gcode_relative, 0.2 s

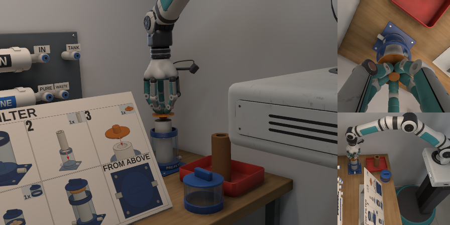R 731 -142 185, 0 0 -100, 27 96 0, 15, tips 0 -15 147, 15 -5 146, 9 13 146, -9 13 147, -14 -5 146. Camera -154 575 403, 75 -63 -20, -65 -76 -4

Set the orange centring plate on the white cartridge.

G91 G1 X0.3 Y0.1 Z0.2 A0.0 B0.0 C0.0 S0.5
